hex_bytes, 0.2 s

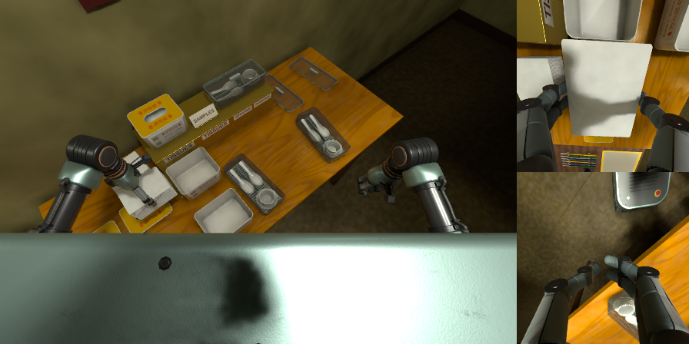R 361 688 253, 0 100 -1, -100 0 8, 5, tips 0 -11 145, 12 11 147, -12 11 147. L -361 660 242, 0 100 0, 64 1 -77, 92, tips 0 56 146, 12 -53 147, -12 -53 147. Base. Head 0 65. Camera 834, 0 91 42, 100 0 0

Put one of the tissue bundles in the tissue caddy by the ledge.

7FA7FB804800800800F62800800800800800800800800800A4B8BD7D9800800800647800800800800800800800800800800800800800800
